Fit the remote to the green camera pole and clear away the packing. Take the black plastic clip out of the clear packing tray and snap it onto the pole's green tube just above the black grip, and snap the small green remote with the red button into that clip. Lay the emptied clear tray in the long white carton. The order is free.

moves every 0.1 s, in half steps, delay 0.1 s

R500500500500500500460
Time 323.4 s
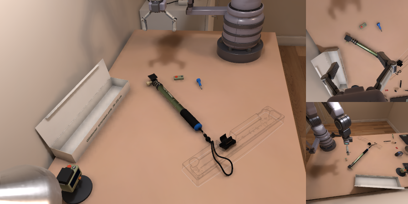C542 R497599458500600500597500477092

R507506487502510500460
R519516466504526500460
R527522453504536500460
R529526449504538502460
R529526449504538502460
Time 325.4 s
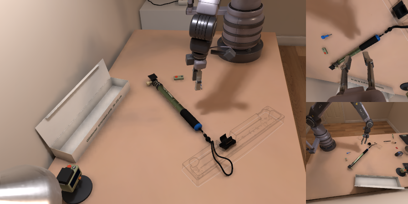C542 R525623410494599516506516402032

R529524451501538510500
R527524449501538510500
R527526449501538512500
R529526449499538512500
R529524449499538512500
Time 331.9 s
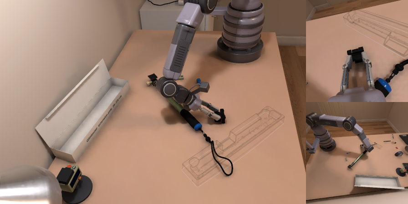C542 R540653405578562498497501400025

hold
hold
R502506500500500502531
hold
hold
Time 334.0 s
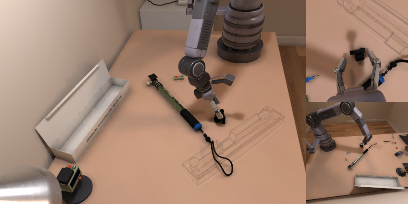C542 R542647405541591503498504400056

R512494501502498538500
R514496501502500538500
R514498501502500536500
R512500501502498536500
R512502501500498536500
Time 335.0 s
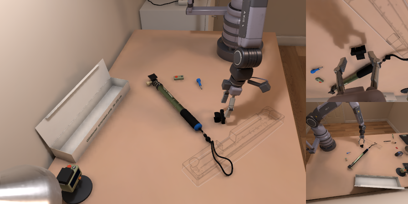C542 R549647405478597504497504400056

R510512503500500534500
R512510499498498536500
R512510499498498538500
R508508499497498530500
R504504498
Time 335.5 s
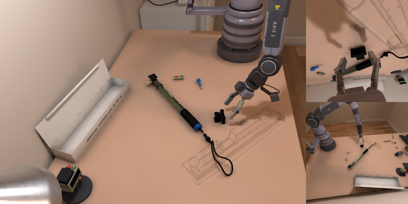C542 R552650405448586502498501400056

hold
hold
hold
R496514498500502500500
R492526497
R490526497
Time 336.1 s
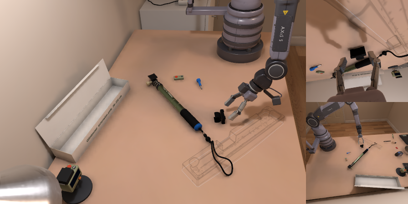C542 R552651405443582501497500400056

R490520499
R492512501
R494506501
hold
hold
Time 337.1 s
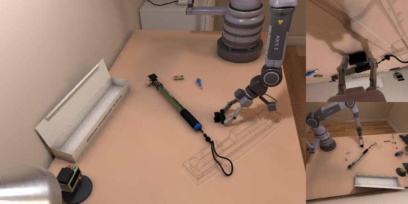C542 R550656404443582502497500400045

hold
R500494500
R500464500
R500438500
R500454500
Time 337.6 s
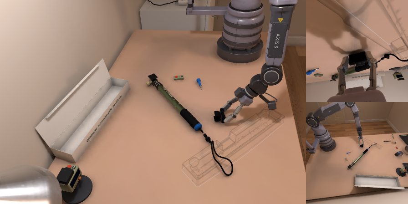C542 R550653404443582502497500400044

R500484500
R500498500
hold
R500498500500498502500
R496494500506486501500
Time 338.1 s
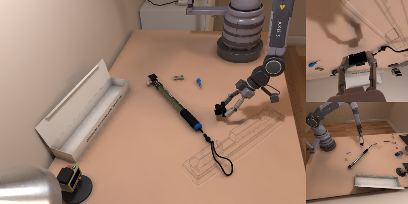C542 R550647404443582502497500400044

R492488503512472499500
R490484505516466498500
R492482505516466500500
R490484505516466502500
R490486505516466502500
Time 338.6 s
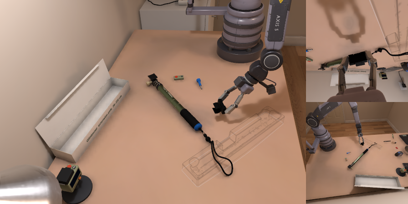C542 R548643405443582497523512403044

R489488507518464502500
R489490507516466502500
R487492507516466502500
R486494505517466504500
R487494507519466504500
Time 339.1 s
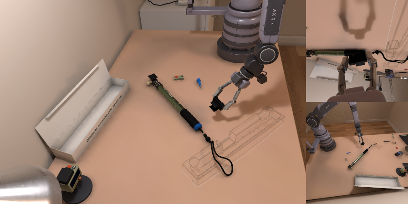C542 R545641407443581491551527419044

R487496507519466506500
R485498508517466506500
R485498508517466506500
R485498510517466506500
R483498510519466506500
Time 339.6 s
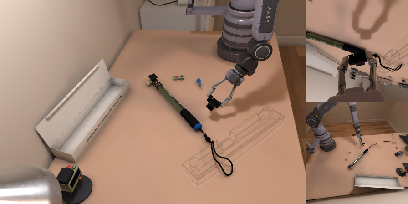C542 R541640409442580486572542444044

R483500508519468508500
R485500510517468508500
R485500510517468508500
R485500508519468508500
R483502510519468510500
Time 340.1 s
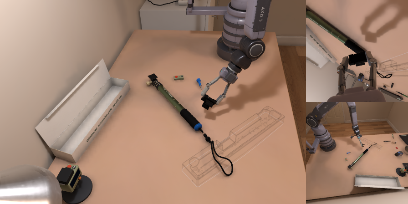C542 R537640411441578481580555476044

R483502510519468510500
R483502510519468510500
R483502510519468512500
R483500510517468512500
R485500508517470512500
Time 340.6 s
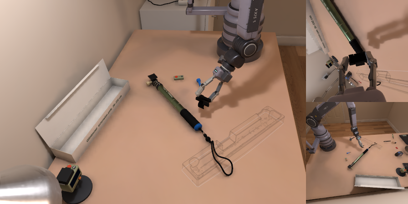C542 R532640414439576477576564510044

R485500508519470512500
R483502510519470512500
R483502510521470512500
R483502510520470514500
R483500510520470514500
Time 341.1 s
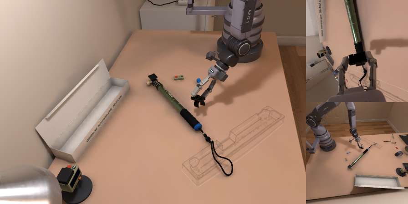C542 R528640416437573473561568542044

R485500508520470514500
R485502508522472514500
R483502510522472516500
R483500510520472516500
R483500510520472516500
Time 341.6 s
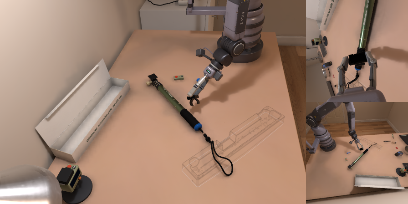C542 R523641418435570469536564568044

R483502510522472516500
R485502508522472516500
R485502508522472518500
R483500510522474518500
R483500510522474518500
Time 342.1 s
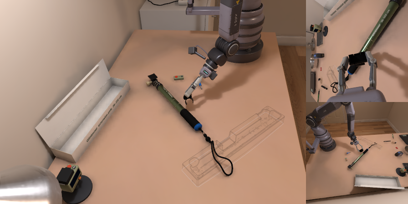C542 R519641421433566466507552585044

R483500510522474518500
R483502508522474518500
R485502508522476518500
R485502510524476520500
R483500510524476520500
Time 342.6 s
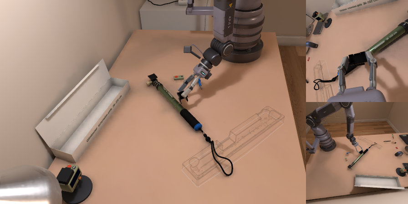C542 R514641423430561463479532592044

R483500508524476520500
R483500508522476520500
R485502510522476520500
R487502509522478518500
R490500505515488510500
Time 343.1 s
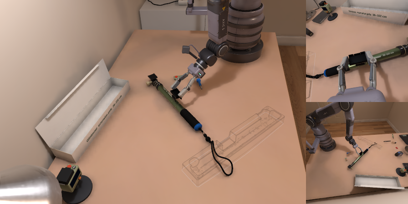C542 R510642426428556460455505589044

hold
hold
hold
R500516498500500498500
R500532496502500496500
R500534498
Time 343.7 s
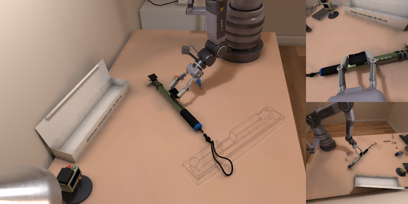C542 R509643426427556460452500588044

R500526498
R500524500
R500524500
R500522500
R500522502
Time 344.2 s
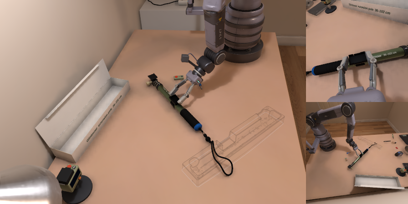C542 R509649425428557460452500588044

R500528500
R500532500
hold
hold
hold
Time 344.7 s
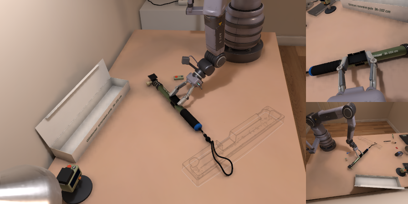C542 R509652425427556460453500588045

R500524500
R500526500
hold
hold
R500520500
R500514500
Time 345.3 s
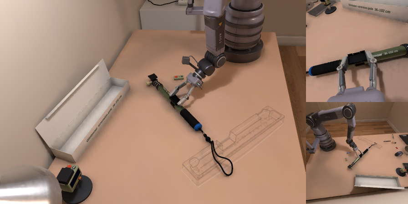C542 R509652425427555460453500588045

R500508500
R500502500504500496510
hold
hold
hold
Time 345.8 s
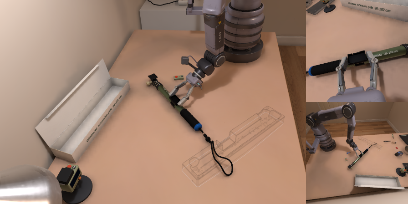C542 R509652425428557461453500588052

R502496502
R507478505498502496500
R509460507495506492500
R505458506490512485500
R496464502488520477500
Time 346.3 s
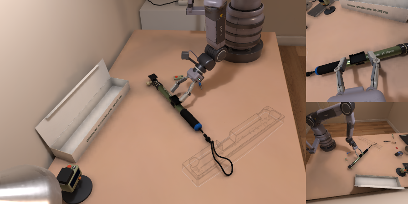C542 R510646426429559462455504589055

R490468503485524473500
R490472503485524473500
R490472503485526473500
R490472501487526475500
R490472501487526475500
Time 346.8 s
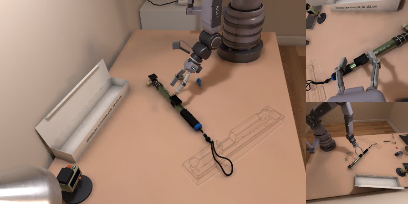C542 R508638427437571468479525595055

R490472501487526475500
R490472503487528475500
R490474505490530477500
R490474505490530477500
R493476507490530477500
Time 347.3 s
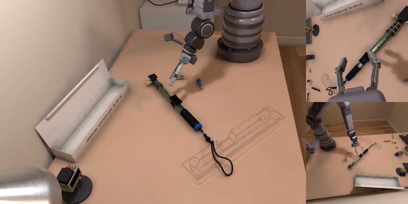C542 R505631428447581475511536593055

R493480511492530477500
R493484511492530479500
R495486515492530479500
R496486517494532481500
R496490519496532480500
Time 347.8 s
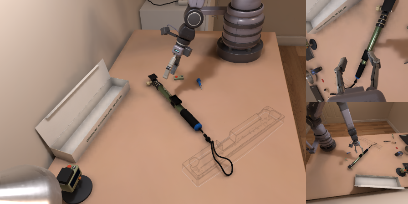C542 R503626431458589481543538582055

R498492520496530482500
R498494520496528482500
R498496520496528484500
R498498522496528484500
R501500524498528484500
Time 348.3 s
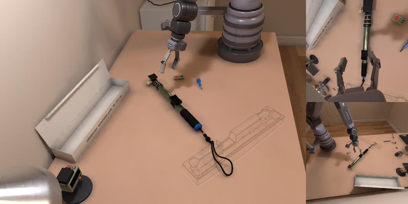C542 R503624436469594488569531566055

R501500526498530484500
R501500528498530484500
R501500528498532484500
R501500530500534482500
R501500530500536482500
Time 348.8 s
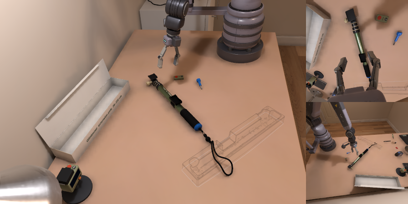C542 R503624444481598493588520543055

R501500530500536484500
R503502532502536484500
R503504532502534484500
R508520537502532484500
R515538545503528486500
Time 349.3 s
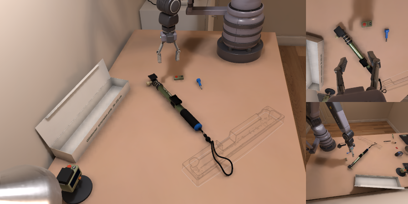C542 R503625452495600498599505513055

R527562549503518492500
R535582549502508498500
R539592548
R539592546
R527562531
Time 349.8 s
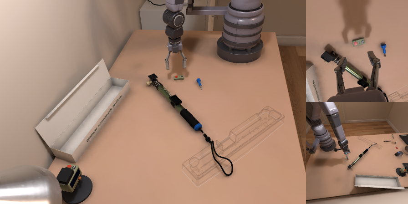C542 R511644465500600500600500501055

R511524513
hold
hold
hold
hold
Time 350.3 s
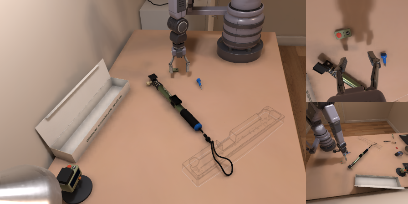C542 R514650468500600500600500501055

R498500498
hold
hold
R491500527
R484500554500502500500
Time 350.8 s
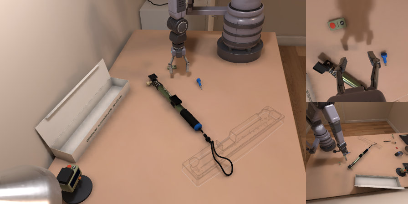C542 R513650468500600500600500501055

R479500565500504500500
R479500565500504500500
R479500565
R480500560500502500500
R488500537500502500500
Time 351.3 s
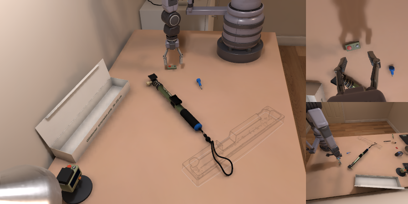C542 R508650485500600500600500499055

R495500513
hold
hold
R498516498
R498530498
R500532500
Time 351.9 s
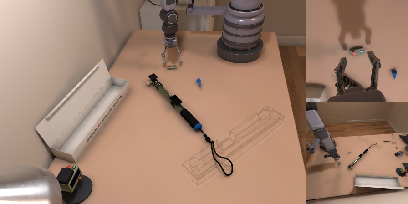C542 R506651488500600500600500498055

R500524500
R500516500
R500508500
hold
hold
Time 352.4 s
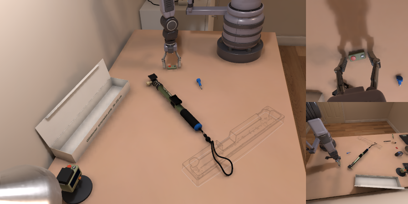C542 R506657488500600500600500498055

R500500500500500500482
hold
hold
hold
hold
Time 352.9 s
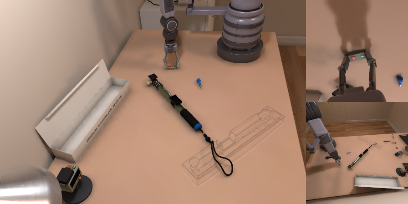C542 R506657488500600500600500498041

hold
R500494500
R500466500
R500440500
R500452500
hold
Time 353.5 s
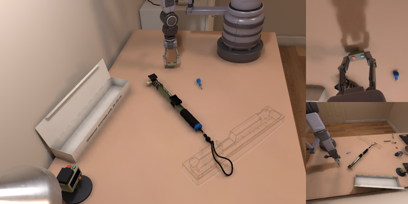C542 R506651488500600500600500498041

R500498500
hold
R500496496500502500500
R500476480500514500500
R500456462500528500500
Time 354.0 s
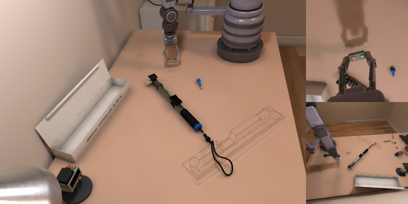C542 R506648488500600500600500496041

R500458446500534500500
R499474434500536500500
R500490426500536500500
R502498421500536498500
R502500419500536498500
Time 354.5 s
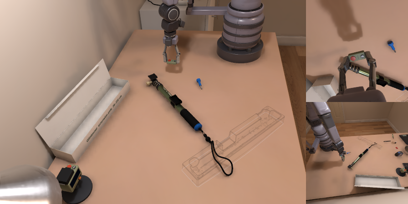C542 R507640471500600500594500465041

R500500422500536500500
R500500420500536500500
R502500419498536500500
R502500421498536500500
R500500422500536500500
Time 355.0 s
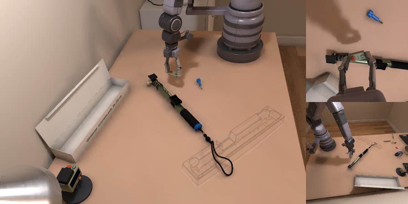C542 R507640450500600500577500437041

R500500420500534500500
R502500419500534500500
R502500421500536500500
R500500426500534500500
R499500454500520500500
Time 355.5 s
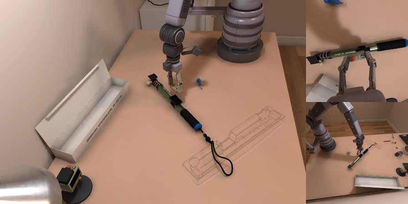C542 R508640428500600500553500415041

hold
R500500498498502500500
hold
hold
hold
hold
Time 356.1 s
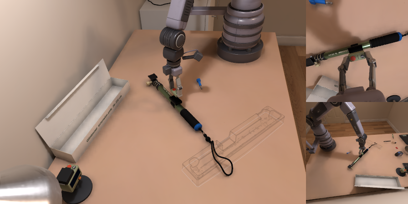C542 R508640424500600500547500412041

R500500502
R500502502
hold
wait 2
R498520502491500495500
R496538502481500490500
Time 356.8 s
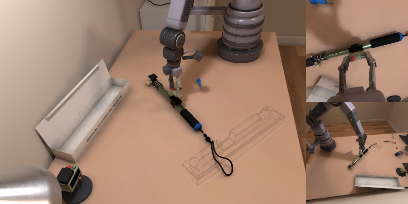C542 R508640424500600500547500412041

R496538502
R496526500494500499500
R498514502
R496506504502500500500
R498502502511500505500
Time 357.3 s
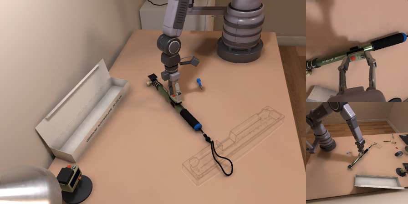C542 R507648425505599491547489413041

R502504498517500510510
R502504498513500509508
R500502500506500503500
hold
R500498500
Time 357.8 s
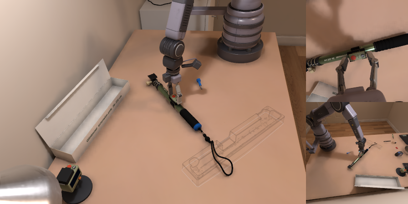C542 R507648425500600500548500412049

R500486498
R502474496500500500471
R501480488
R500490482
R500498478
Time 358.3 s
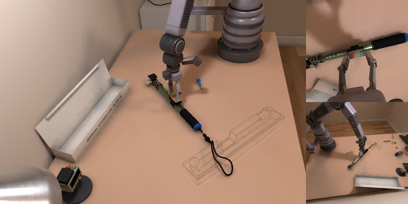C542 R507645424500600500548500412039

R502500478
R501500486
hold
hold
hold
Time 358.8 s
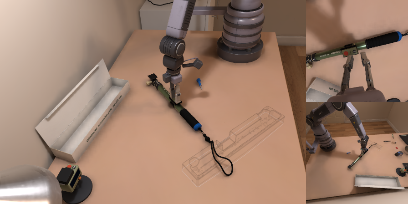C542 R507644420500600500548500412020

R500508500
R498514500
R498518500
R500520500
R500520500
R502524502
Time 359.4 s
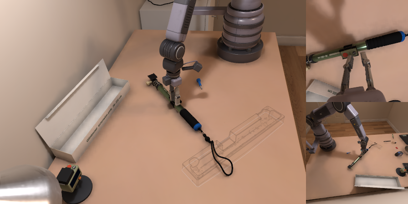C542 R507647420500600500548500412021

R504526504
hold
hold
hold
R506526501
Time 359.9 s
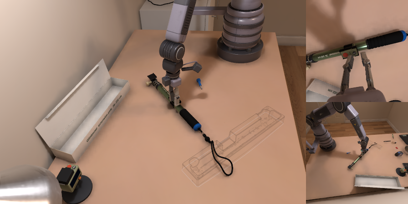C542 R506647420499600501548501412021

R506528501
hold
hold
R508514503
R508500503
